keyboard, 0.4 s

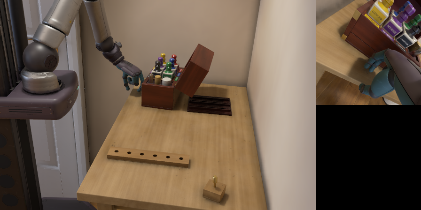R -88 645 1434, 5 100 -1, 97 -6 -22, 39, tips 15 20 125, 24 74 126, 6 72 125, -10 40 66, -21 39 60. Base. Camera 667, 1 45 89, 100 -3 0

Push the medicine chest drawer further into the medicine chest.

> a14 r27 s3 z3 middle 0 -1 -1
